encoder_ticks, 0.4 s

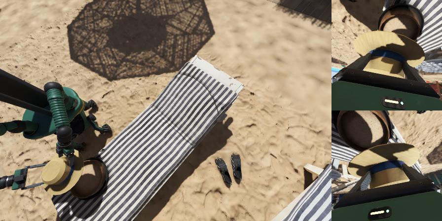R joints 34 26 36 90 36 56 -88, 584 -78 669, 28 68 -68, -93 38 -1, 103. L joints 48 35 62 89 15 50 -74, 584 62 670, 27 -68 -68, 93 37 0, 105. Torso joints 158. Base. Camera 1042 691 1532, -33 17 -93, 61 79 -7
2437,2346,2459,3067,2455,2690,1042,103,2590,2451,2750,3064,2220,2621,1210,105,158,0,0,2048

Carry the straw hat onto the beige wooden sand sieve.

2431,2354,2466,3061,2455,2699,1033,101,2582,2459,2754,3060,2220,2627,1204,103,158,8,-5,2044
